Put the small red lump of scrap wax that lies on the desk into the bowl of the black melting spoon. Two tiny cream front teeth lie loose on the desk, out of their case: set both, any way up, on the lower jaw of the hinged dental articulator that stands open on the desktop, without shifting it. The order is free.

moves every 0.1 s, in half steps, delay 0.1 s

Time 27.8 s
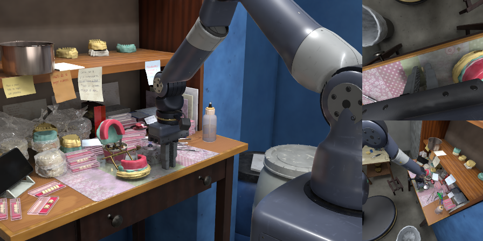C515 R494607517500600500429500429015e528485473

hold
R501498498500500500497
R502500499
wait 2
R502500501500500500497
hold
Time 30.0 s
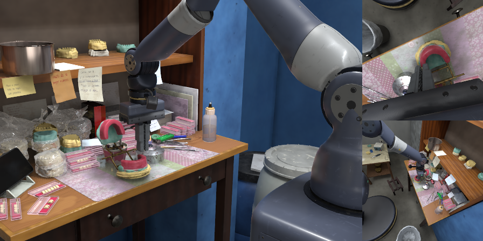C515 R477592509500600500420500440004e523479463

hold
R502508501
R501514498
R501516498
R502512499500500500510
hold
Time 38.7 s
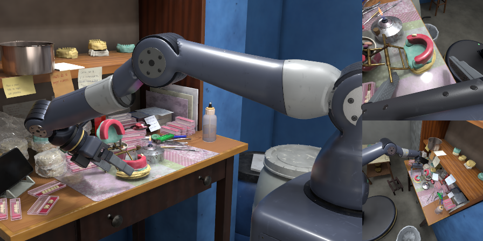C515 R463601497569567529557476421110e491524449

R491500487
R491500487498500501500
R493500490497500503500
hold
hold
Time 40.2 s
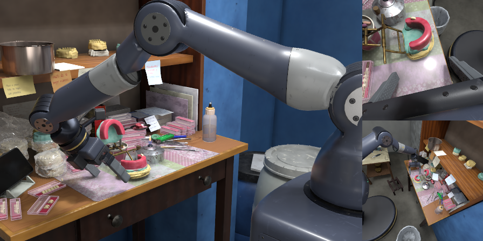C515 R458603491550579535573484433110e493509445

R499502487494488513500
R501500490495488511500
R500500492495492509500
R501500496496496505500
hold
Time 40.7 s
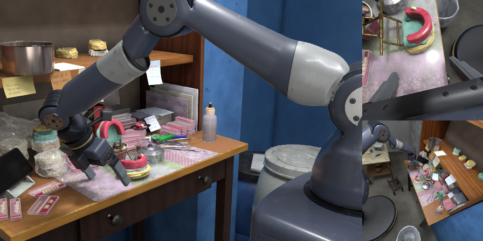C515 R458604488539585535580488441110e496501444

R502498501
hold
R502496501500500500497
R501486502499502502500
R501478504501506504497
R499480504500516508500
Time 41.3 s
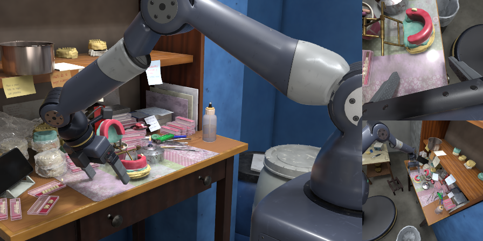C515 R457602489538586534580488441104e496500444

R496486501499526510497
R494490500499532512500
R491492502498534514497
R491494502499534516500
R494496500499532516497
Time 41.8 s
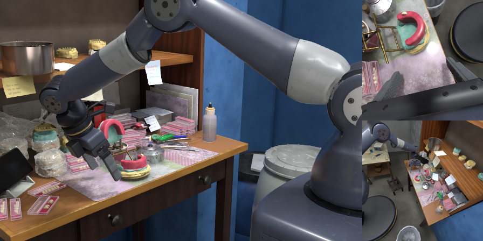C515 R455599489536590524563496422098e498499446

R493496502499534516500
R491498504498534516497
R491500504498534516500
R491500504498532514497
R490500506500532515500
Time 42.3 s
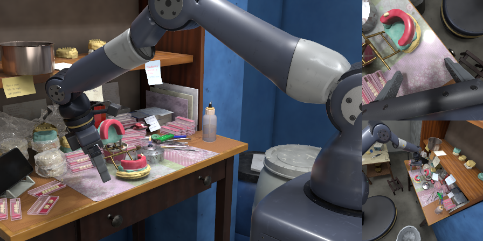C515 R452599490528595513535502406089e499498450

R488502505499534516497
R486504504498534516500
R485504508498534514497
R487506511498532514500
R485506508499532516497
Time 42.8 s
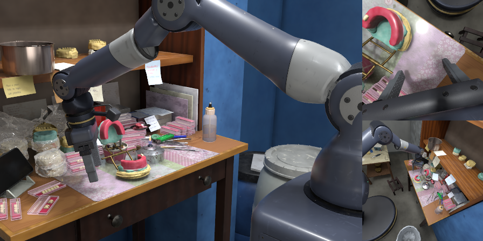C515 R448601492518598505504504400083e501499453

R485506508499534516500
R487504509499534516497
R490504507498532514500
R490504506499528512497
R493502504499520510500
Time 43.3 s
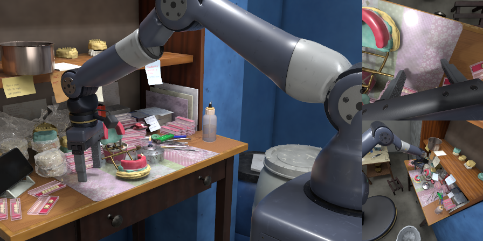C515 R444603494505600501473502404074e503499456

R495500503500514508497
hold
R502500501499502502497
hold
R502498501500500500497
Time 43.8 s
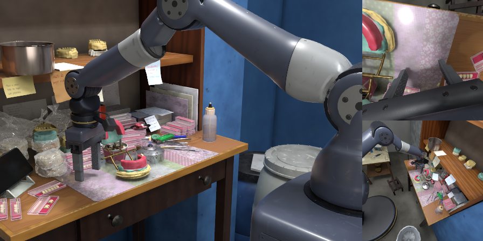C515 R443603495500600500464500407068e503498457

hold
R502498499500500500497
hold
R502498501500500500497
hold
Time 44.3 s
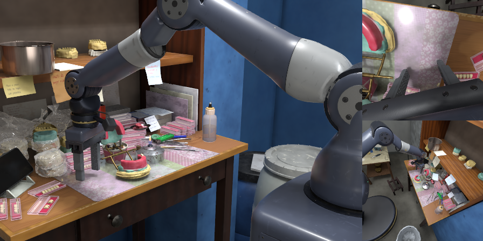C515 R443603495500600500464500407059e503498457

R502498501500500500497
hold
R502498499500500500497
hold
R502498501500500500497
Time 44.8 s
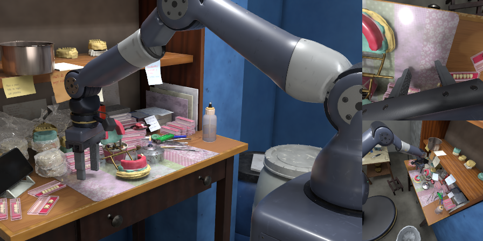C515 R443603495500600500464500407053e503499457

hold
R502498501500500500497
hold
R501498498500500500497
hold
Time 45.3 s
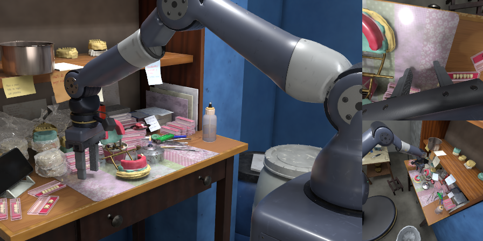C515 R443603495501600500464500407044e503499457

R502500499499500502497
hold
R502498501500500500497
hold
R502498501500500500497
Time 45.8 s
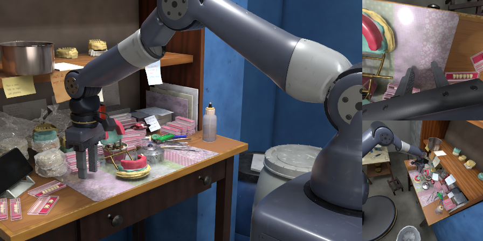C515 R443603495500600500464500407038e503499457

hold
R502498501502500501497
hold
R502498499500500500497
hold
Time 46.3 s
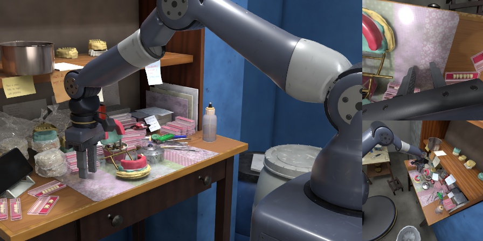C515 R443603495500600501464501407029e503499457

R502498501500500500497
R500498500500504500500
R496498499499512502497
R492496498499522502500
R488494499502530501497
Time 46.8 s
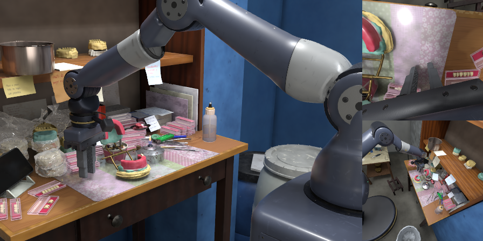C515 R442603495500600500458500409023e503499457

R484494498502534501500
R484496498502536501500
R485498500499538502500
R485498500499536502500
R485498500502536501500
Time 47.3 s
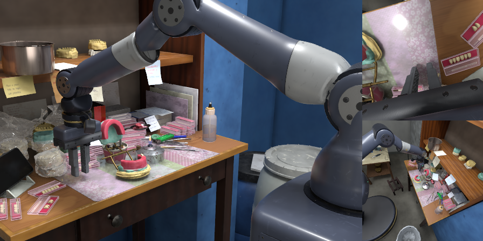C515 R438602495500600501431500428020e501502456

R485498500502536501500
R485500502502538501500
R485500502501536502500
R485500502499536502500
R487500503500536500500
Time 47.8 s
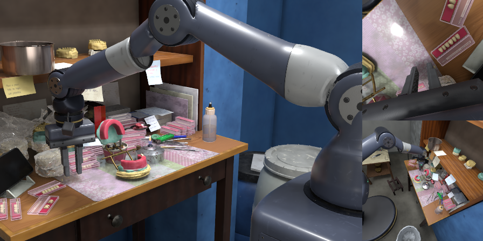C515 R433603495500600503410501456020e499506456

R487502503502536501500
R487502503501538502500
R486502504501536502500
R486502504502534501500
R491502502500526500500
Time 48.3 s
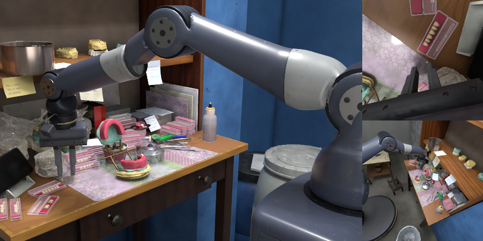C515 R429603496500600504401500489020e497512456

R496500501499516502500
R499498502499508502500
hold
hold
hold
R501500498500500500497
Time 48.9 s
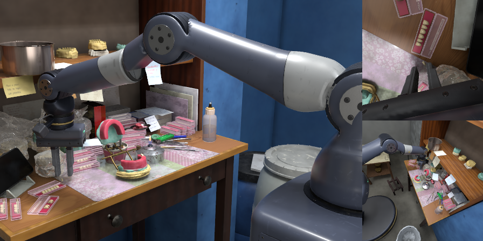C515 R428604496500600503400500500020e497515456

R501502498
R501506498
R501508498
R501508498
R502508499
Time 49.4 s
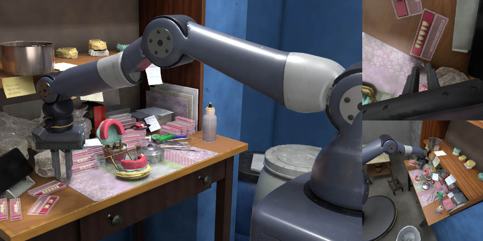C515 R427606496500600503400500500017e496516456

R502510501
R502510501
R504510499
R502498501
hold
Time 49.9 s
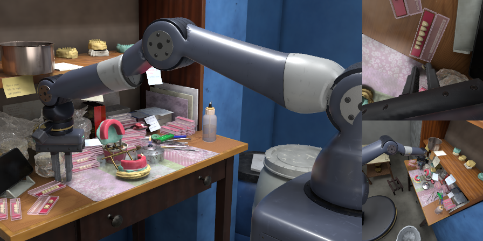C515 R427607496500600503400500500017e496517456

hold
hold
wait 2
R504500499
hold
hold
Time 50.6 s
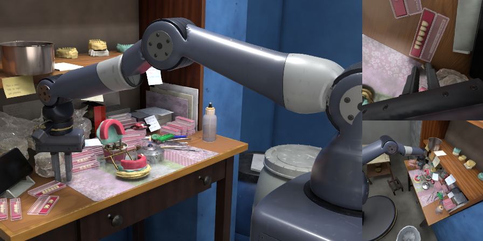C515 R427607496500600503400500500017e496517456

hold
R502500499500500500497
hold
R502500501502500501497
hold
R500500500500500500497
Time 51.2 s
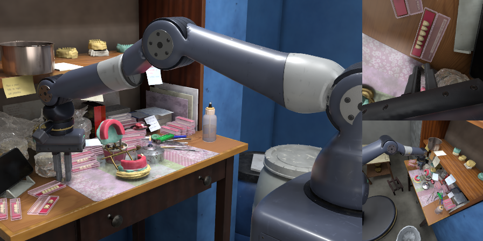C515 R427607496500600504400500500011e496517456

hold
R502500499500500500497
hold
hold
hold
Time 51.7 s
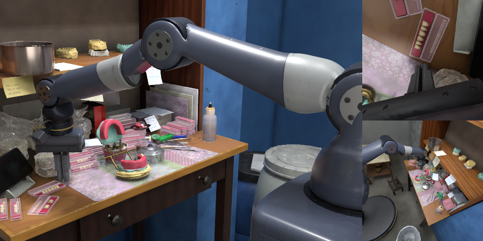C515 R427607496500600504400500500004e496517456

hold
R502500501500500500507
hold
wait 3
R504486499500498500500
R506472500500496500500
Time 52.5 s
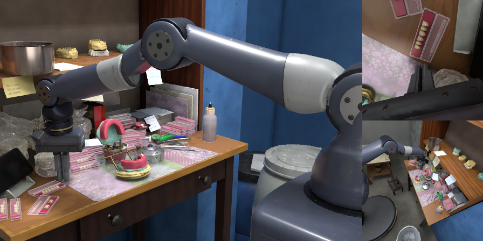C515 R427607496501600504400501500004e496517456

R513458499499486502500
R519454497498474501500
R532458499498468499500
R542464499499466498500
R553470503498466499500
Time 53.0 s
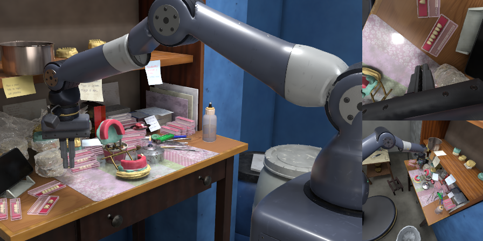C515 R432597495500600503402500480004e499506455

R561474505498466499500
R563478505500468500500
R561480505501466498500
R563482505499466498500
R563484505498466499500
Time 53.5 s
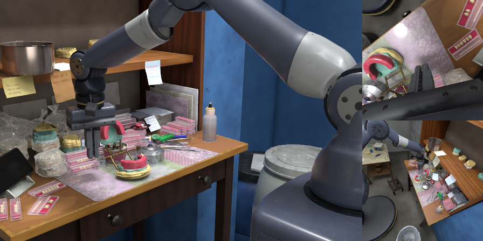C515 R448591496500600502413501450004e508490456

R562488509498466499500
R559496511498466499500
R551504512499468498500
R544506513501472498500
R533506509500480500500
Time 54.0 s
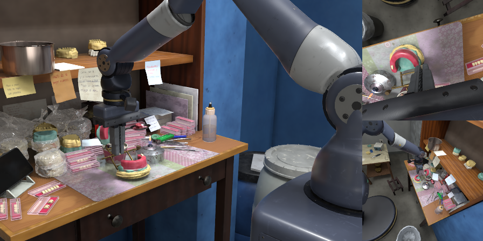C515 R463591499500600501433500426004e516481457

R523506507500486500500
hold
R504500501
hold
hold
R502506501
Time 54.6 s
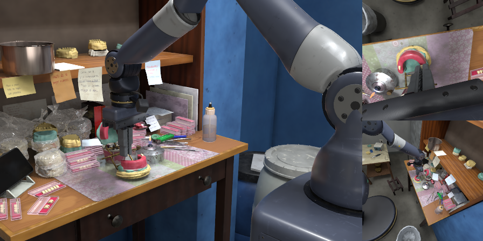C515 R467592500500600501440501420004e517480459

R500514500
R500516500
R500512500499500502510
R502506501
hold
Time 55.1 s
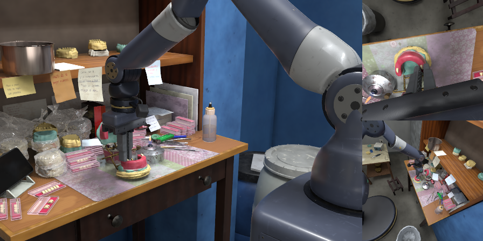C515 R466595500500600500440500420012e516482459

R502498499
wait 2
R502480501502500501526
R502458501503500505500
R503436497510500515500
R506424493518500524500
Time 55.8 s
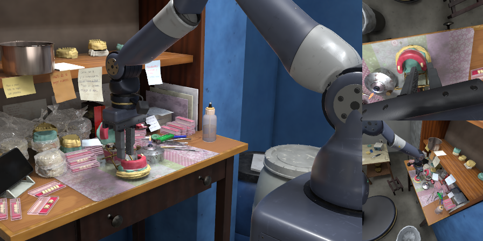C515 R466591500498600501440500420026e518479458

R515418483520500526500
R523422477518500526500
R521440479515500521500
R514462487511500513500
R508482494
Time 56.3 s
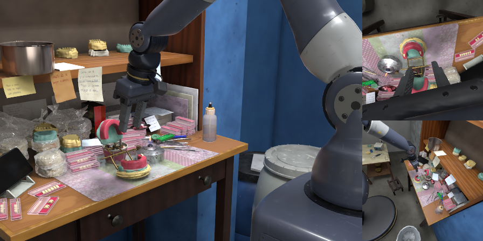C515 R470572496477596518440500420040e533460446

hold
hold
hold
hold
hold
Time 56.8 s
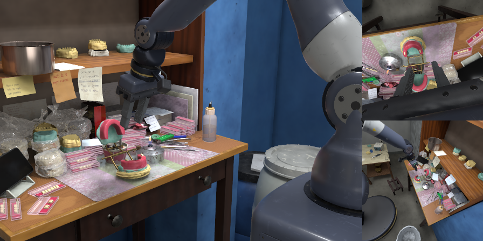C515 R471570495474595520440500420040e535459444

hold
hold
hold
hold
hold
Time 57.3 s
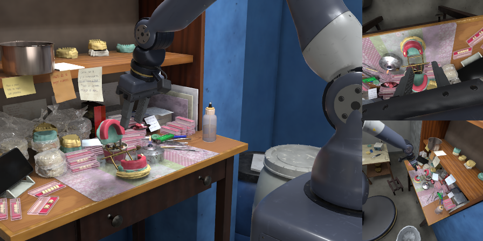C515 R471570495475595520440500420040e535459444

done
